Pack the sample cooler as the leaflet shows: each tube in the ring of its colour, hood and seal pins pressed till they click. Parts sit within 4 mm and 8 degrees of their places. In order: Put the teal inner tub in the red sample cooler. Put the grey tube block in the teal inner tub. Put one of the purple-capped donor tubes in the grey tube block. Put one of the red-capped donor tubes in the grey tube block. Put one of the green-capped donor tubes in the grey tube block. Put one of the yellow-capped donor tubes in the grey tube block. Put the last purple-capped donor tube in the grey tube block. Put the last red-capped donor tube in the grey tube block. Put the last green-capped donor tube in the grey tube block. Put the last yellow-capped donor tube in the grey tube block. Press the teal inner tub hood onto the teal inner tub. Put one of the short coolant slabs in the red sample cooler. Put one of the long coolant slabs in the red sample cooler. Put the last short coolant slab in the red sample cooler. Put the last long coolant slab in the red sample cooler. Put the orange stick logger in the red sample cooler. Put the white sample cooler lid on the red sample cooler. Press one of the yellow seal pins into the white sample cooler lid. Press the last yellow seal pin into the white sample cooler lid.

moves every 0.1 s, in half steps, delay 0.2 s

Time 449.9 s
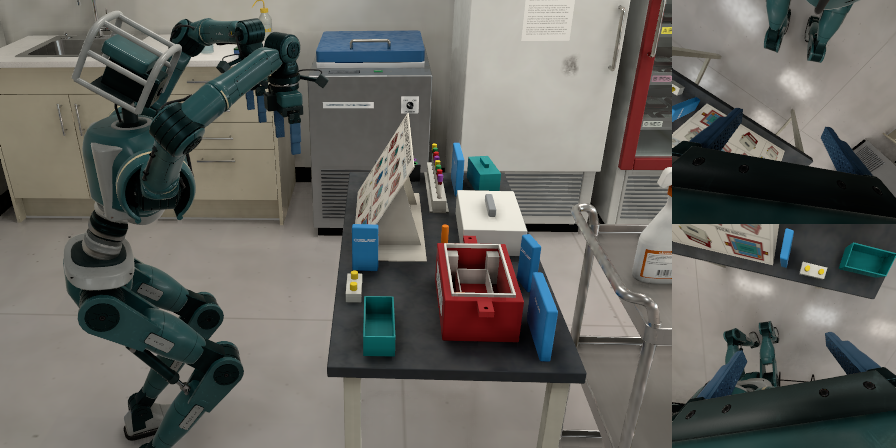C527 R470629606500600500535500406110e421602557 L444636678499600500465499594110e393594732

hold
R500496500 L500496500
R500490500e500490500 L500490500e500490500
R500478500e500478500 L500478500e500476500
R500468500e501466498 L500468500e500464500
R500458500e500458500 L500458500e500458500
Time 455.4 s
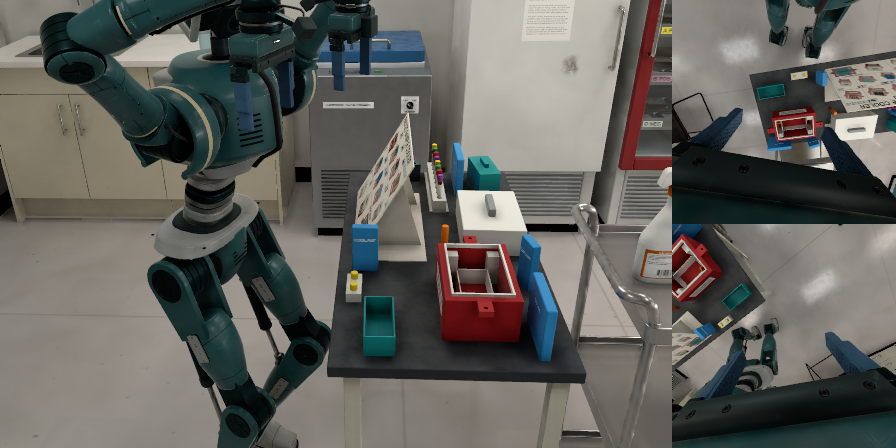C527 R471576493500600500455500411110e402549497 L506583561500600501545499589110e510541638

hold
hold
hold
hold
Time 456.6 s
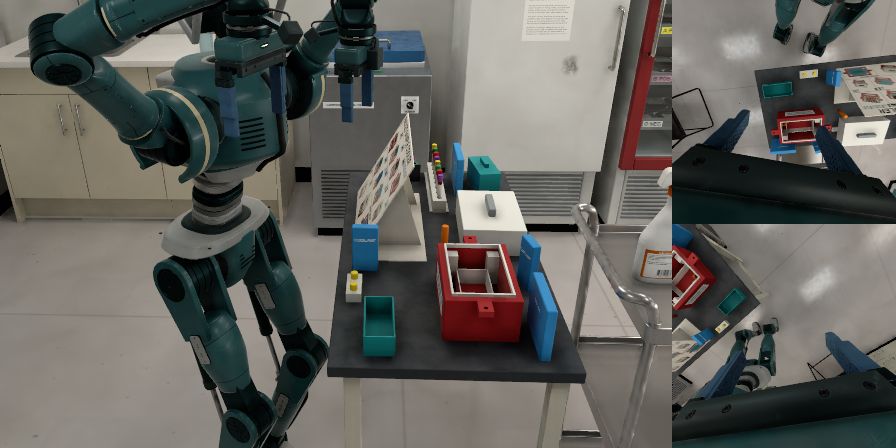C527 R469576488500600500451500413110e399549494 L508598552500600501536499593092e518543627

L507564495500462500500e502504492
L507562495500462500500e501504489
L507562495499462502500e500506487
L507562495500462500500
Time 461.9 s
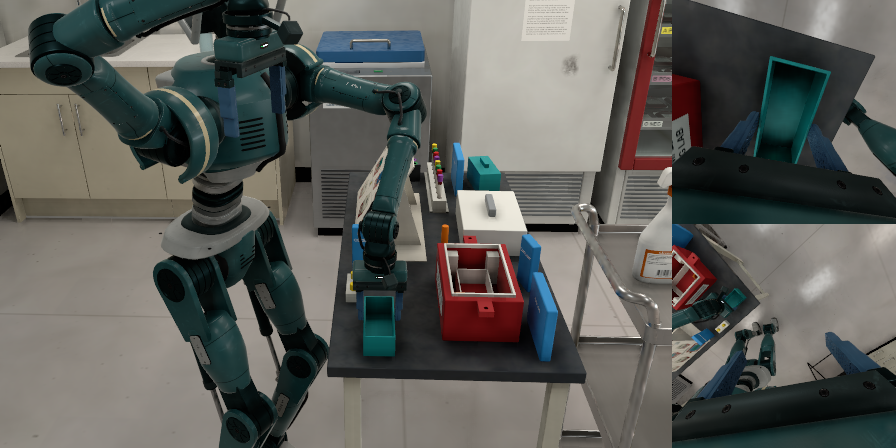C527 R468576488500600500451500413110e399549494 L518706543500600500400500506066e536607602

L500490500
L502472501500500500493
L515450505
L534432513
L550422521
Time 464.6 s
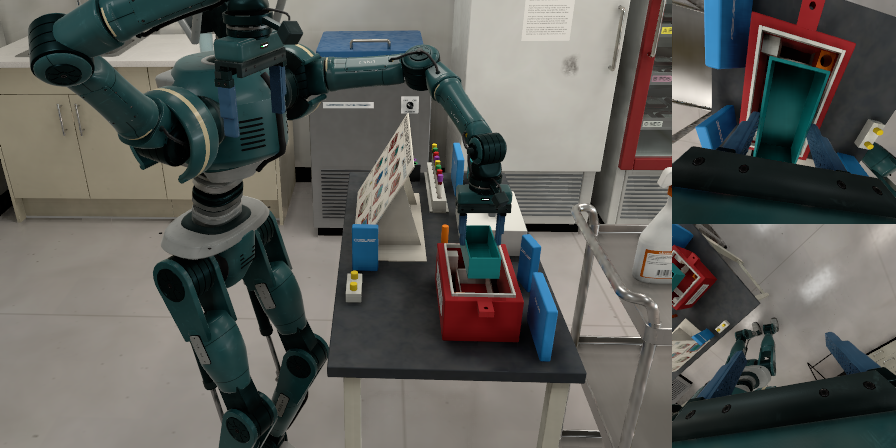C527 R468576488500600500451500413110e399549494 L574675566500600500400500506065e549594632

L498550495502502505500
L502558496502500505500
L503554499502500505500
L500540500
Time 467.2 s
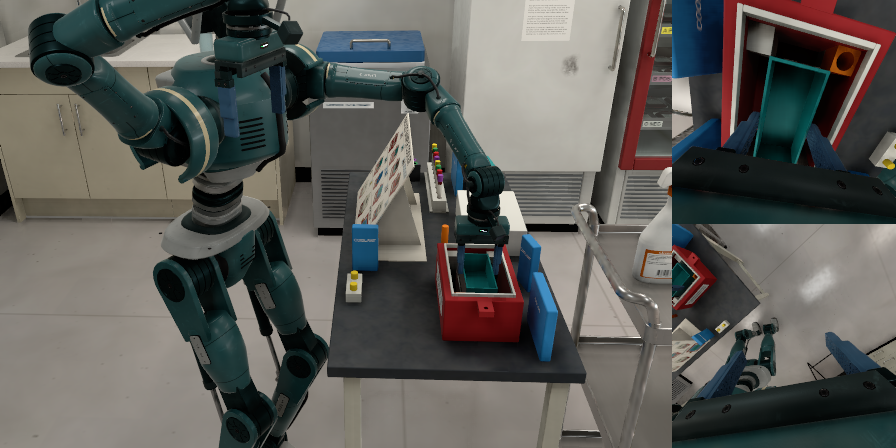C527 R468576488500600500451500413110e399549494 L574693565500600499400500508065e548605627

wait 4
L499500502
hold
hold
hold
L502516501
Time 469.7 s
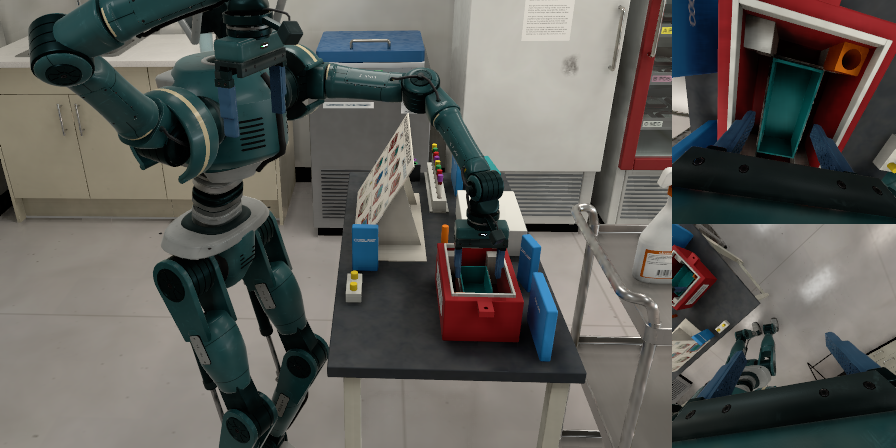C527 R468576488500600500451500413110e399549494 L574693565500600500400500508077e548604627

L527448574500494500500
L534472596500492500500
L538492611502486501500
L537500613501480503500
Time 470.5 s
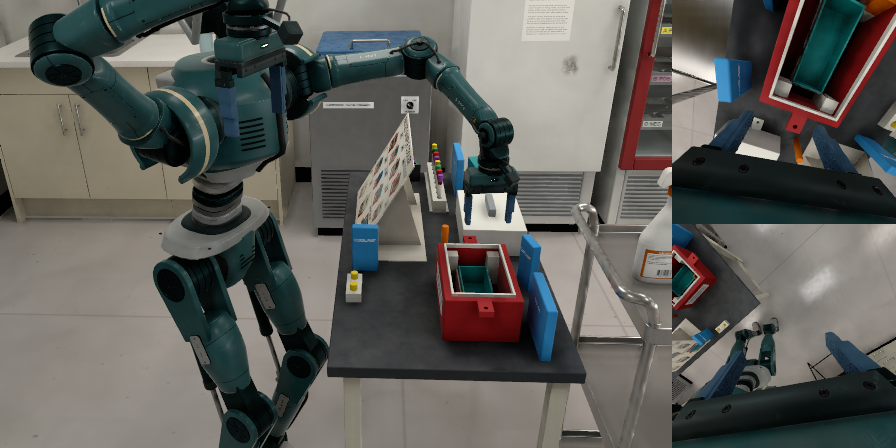C527 R469576488500600500451500413110e399549494 L586677597500600499400500493084e549593657

L532504615502470501500
L530504614502470501500
L528502613500470500500
L525504614500470500500
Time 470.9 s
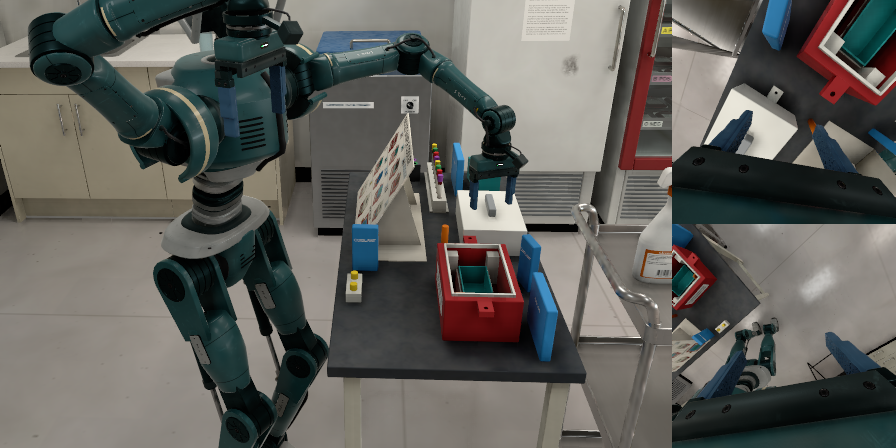C527 R469576488500600500451500413110e399549494 L593677620500600499404499471084e546595673

L525504615500470500500
L522504616500470500500
L520502615500470500500
L516502615502470501500
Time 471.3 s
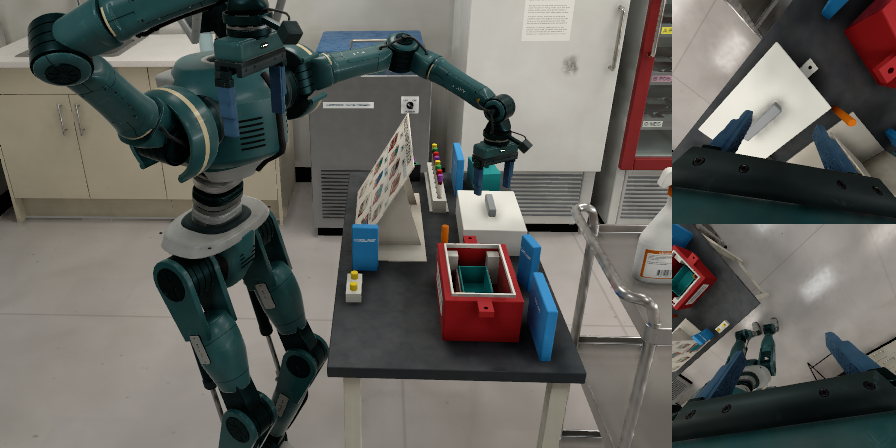C527 R468576488500600500451500413110e399549494 L599678644500600499413499451084e540597685

L513502616503470499500
L510504617503470499500
L506504617500470500500
L502502615500470500500
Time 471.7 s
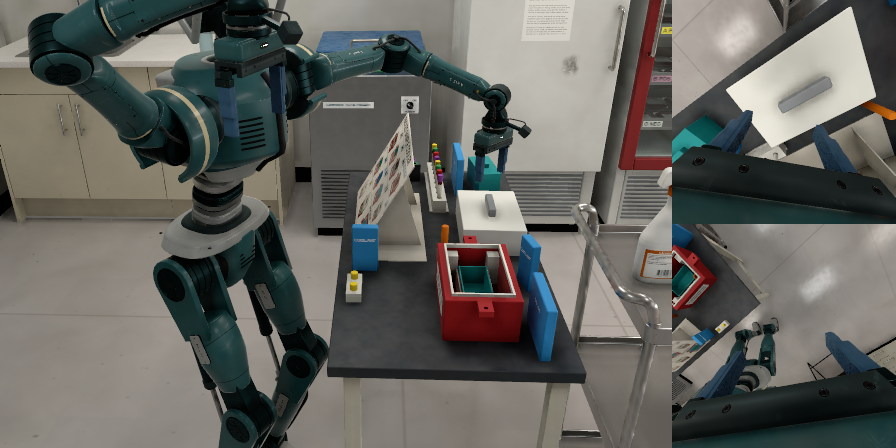C527 R468576488500600500451500413110e399549494 L602678668500600499425499433084e535600693

L497502617500470500500
L492502617500470500500
L483504617502470501500
L479502613503470499500
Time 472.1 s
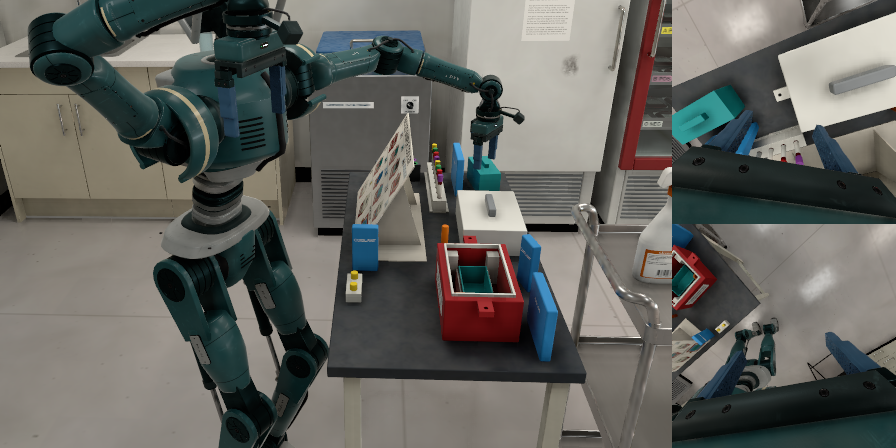C527 R468576488500600500451500413110e399549494 L603679692500600499442499419084e531602698

L470502613501470498500
L460502610500470500500
L448504604500470500500
L440504597500470500500
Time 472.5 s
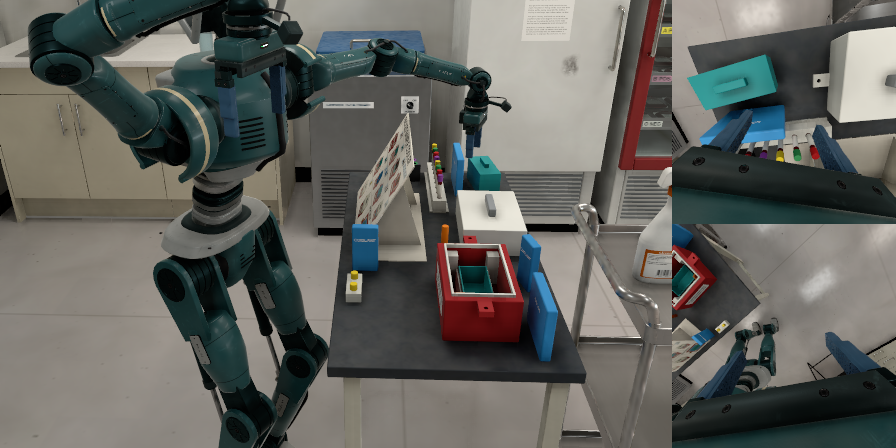C527 R468576488500600500451500413110e399549494 L599679716501600499461500408084e528604702

L425504590502470501500
L416506578502470501500
L407512565500472500500
L400520555500474500500e404510548
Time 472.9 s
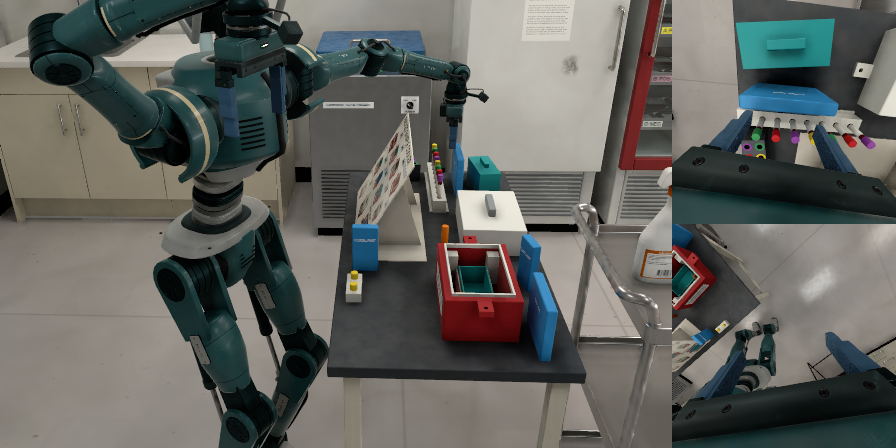C527 R469576488500600500451500413110e399549494 L587680737500600500482500402084e520605709

L397530544500480500500e400516543
L397542531500484500500
L402548520500490500500
L412548514500494500500
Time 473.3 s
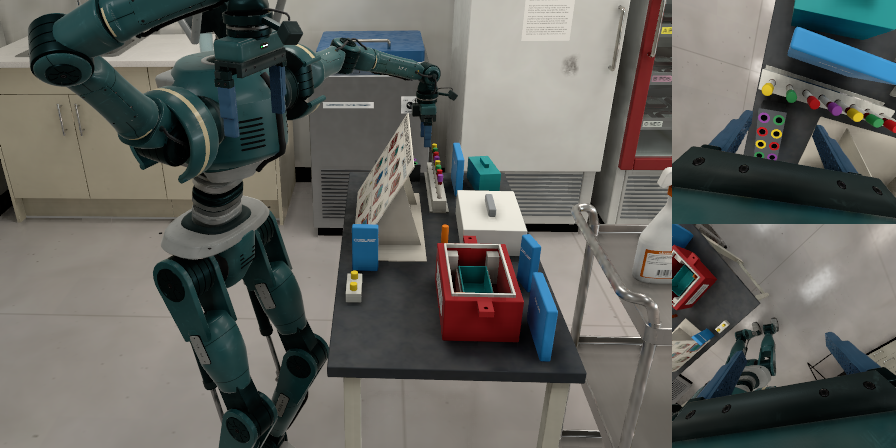C527 R468576488500600500451500413110e399549494 L566684749501600500500500400084e501607719

L438544507
L468538502
L489524499499500502500
hold
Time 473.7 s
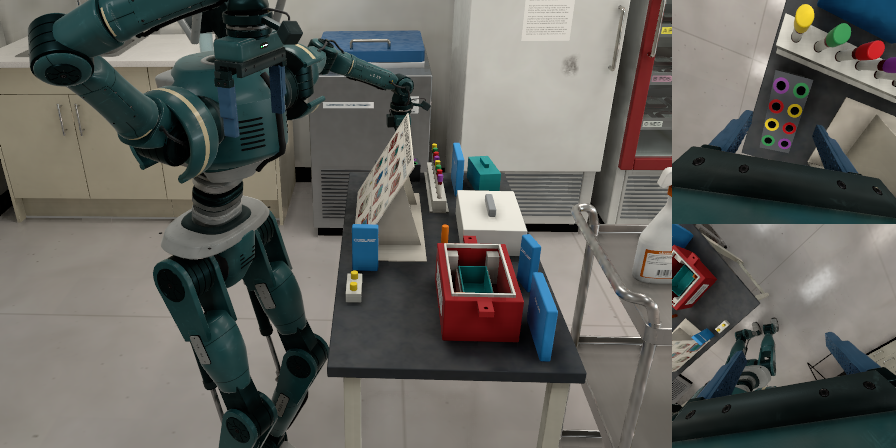C527 R468576488500600500451500413110e399549494 L549694753501600500506500400084e486607723

hold
L500500500
hold
hold
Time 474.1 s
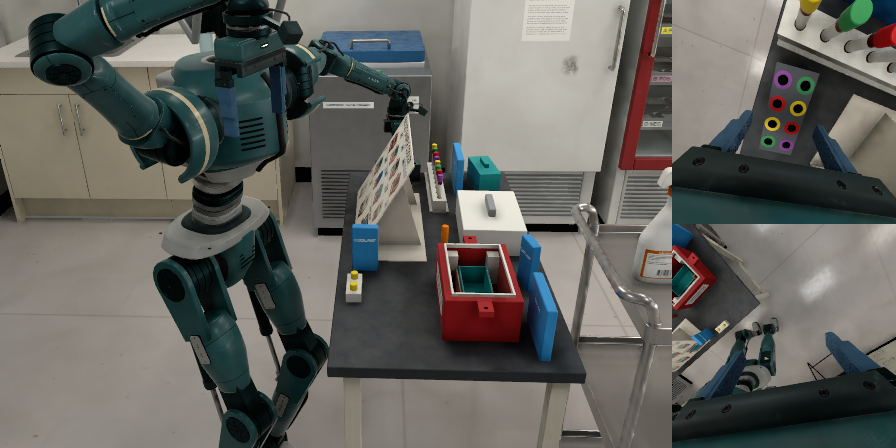C527 R468576488500600500451500413110e399549494 L547697753500600500506500400084e487608723

hold
L502514501500502500493
L502528501500504500500
L503534499500502500492
L501530498
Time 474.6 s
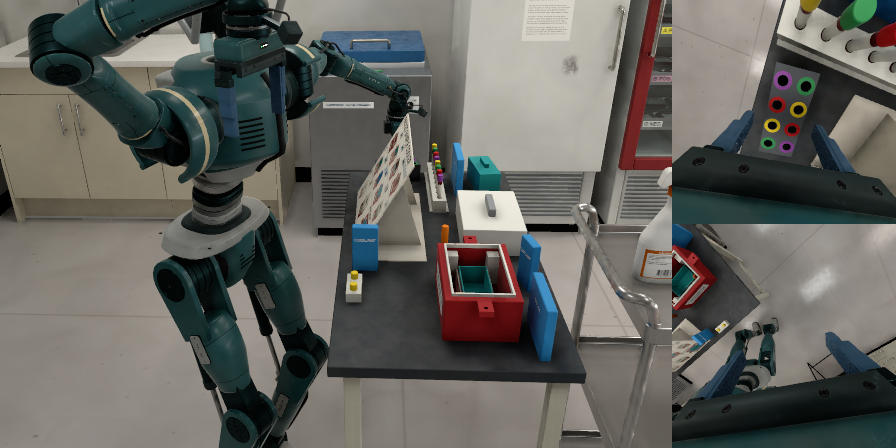C527 R468576488500600500451500413110e399549494 L547699753500600500505500400077e487608723

L500518500
hold
hold
L498500499
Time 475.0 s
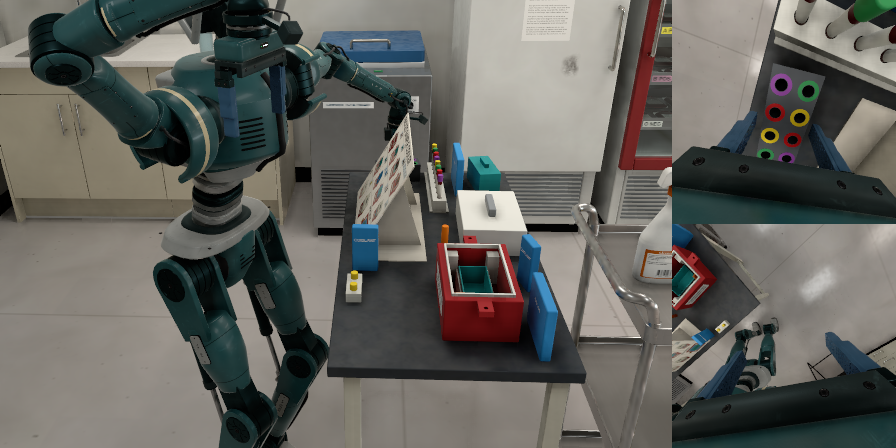C527 R468576488500600500451500413110e399549494 L548704753500600500504500400073e491610722

hold
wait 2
L500500500500500500493
hold
L500500500500500500493
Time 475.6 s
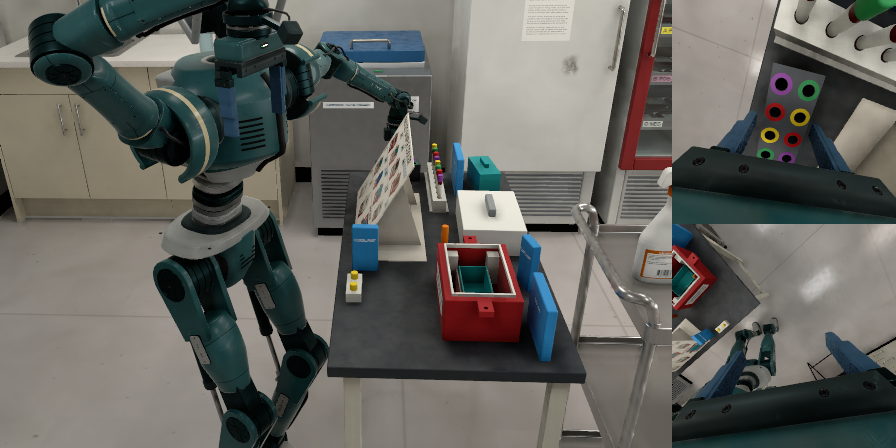C527 R468576488500600500451500413110e399549494 L548704753500600500504500400073e490610722

L500500500500500500493
hold
L500500500500500500493
hold
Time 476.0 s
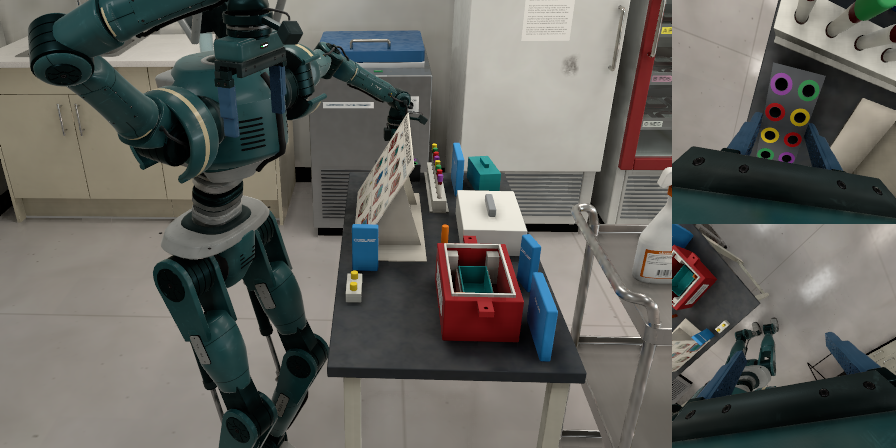C527 R468576488500600500451500413110e399549494 L548704753500600500504500400059e490610722

hold
L500490500e490502502
L500470500500500500493e484496505
L504442500e477482506
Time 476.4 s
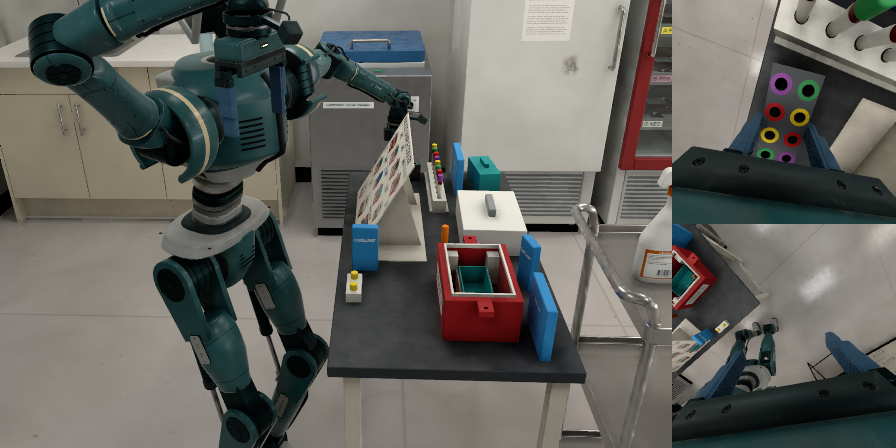C527 R468576488500600500451500413110e399549494 L548704753500600500504500400057e490610722

L512416499e477476506
L520400497e478478504
L522392496e485478504
L526400493500502500500e495480502
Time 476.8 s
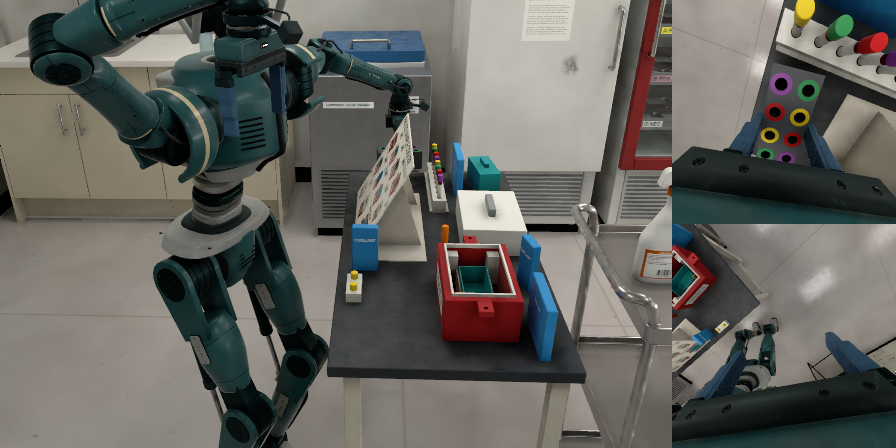C527 R468576488500600500451500413110e399549494 L549690753500600500504500400056e486607723

L529420492e507486499
L545446482499504502500e531494496
L568468467499508502500
L584482449500514500500
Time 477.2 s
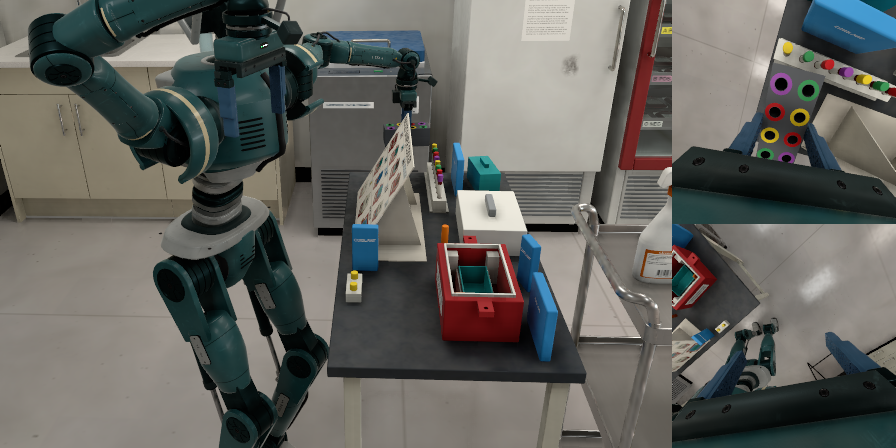C527 R468576488500600500451500413110e399549494 L555672751501600500503500400056e484603724

L585488433500520500500
L578492421500524500500
L567496411501528498500
L556500403501530498500
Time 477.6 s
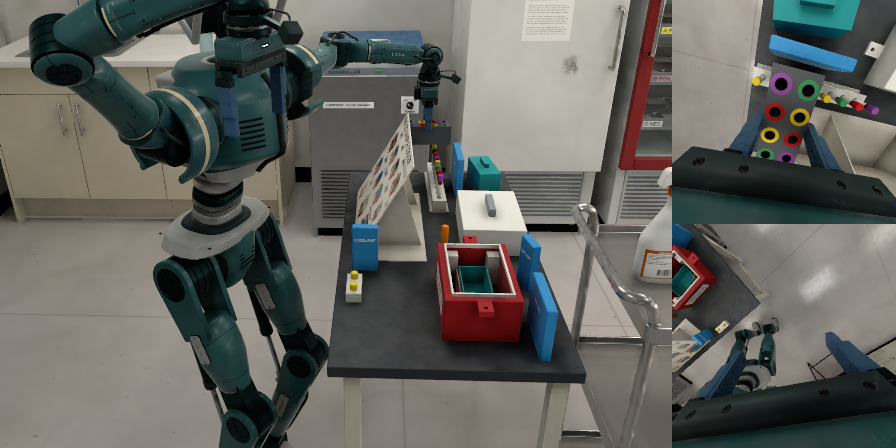C527 R469576488500600500451500413110e399549494 L571668739500600499492499400056e497603721

L548500396500532500500
L541500393500532500500
L533498391500532500500
L525498389500532500500
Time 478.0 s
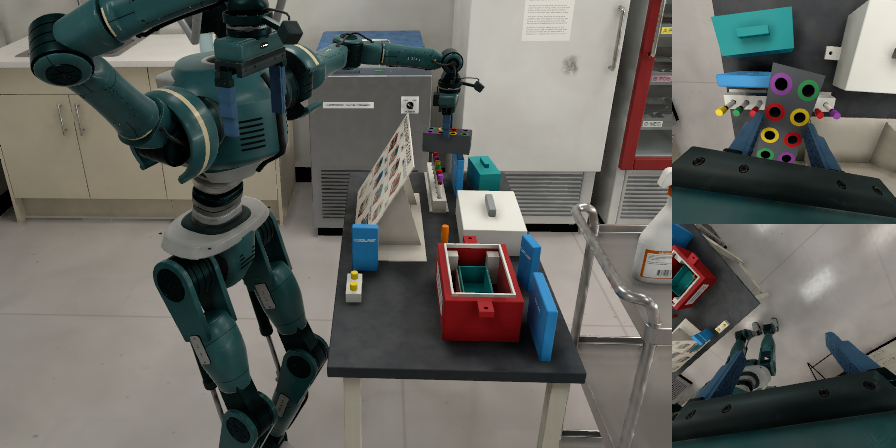C527 R468576488500600500451500413110e399549494 L582668719500600500470500405056e506603717

L518498388500532500500
L515500386500530500500
L512500387500530500500
L508500387500532500500
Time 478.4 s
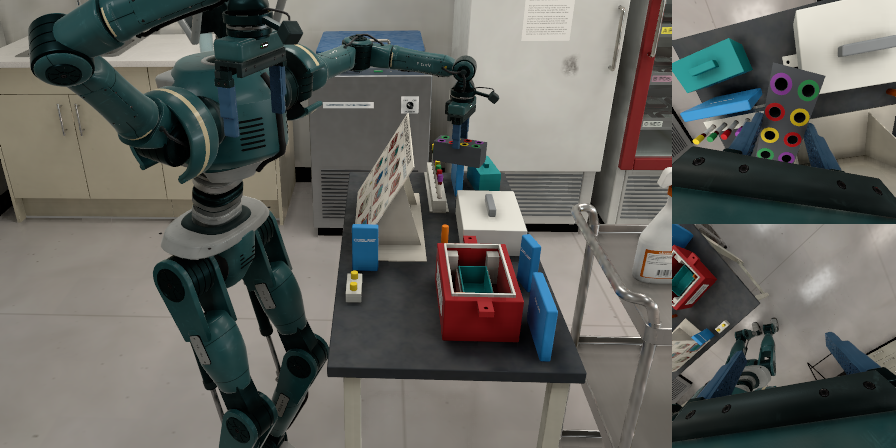C527 R468576488500600500451499413110e399549494 L587668695500600500449500414056e513603713

L504498386498532499500e541500472
L501498386498532499500e542496470
L500500386500530500500e545496464
L497500386500530500500e545502460
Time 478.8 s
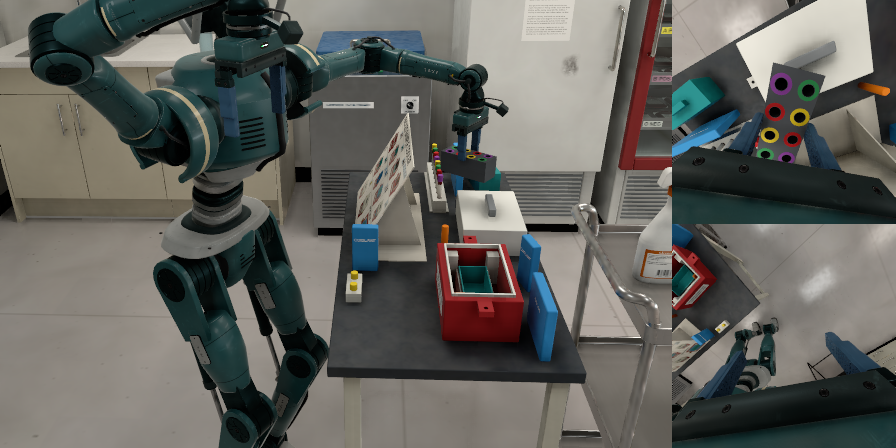C527 R469576488500600500451499413110e399549494 L588667672500600500431500428056e521604708

L495500385500532500500e548500455
L492498386499532502500
L491498385499532502500
L490500387500530500500
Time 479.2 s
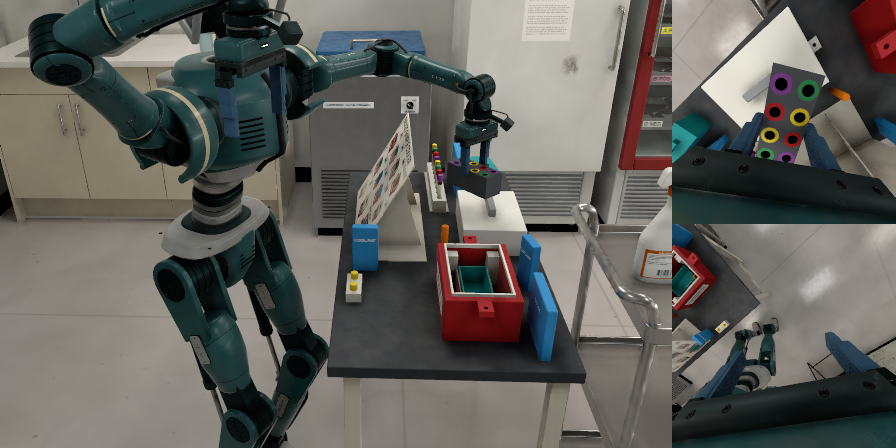C527 R468576488500600500451500413110e399549494 L587668648500600501416501445056e530604700

L490500387498530499500
L488500386498532499500
L485498387500532500500
L484498386500532500500
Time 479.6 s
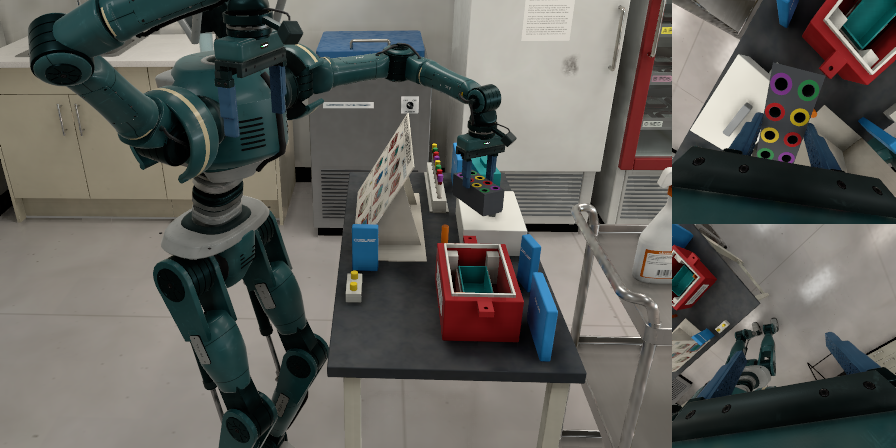C527 R468576488500600500451499413110e399549494 L585667624500600500406500465056e539604687

L483498388500530500500e533494416
L481500387500530500500
L483498388500530500500
L481500387498526499500
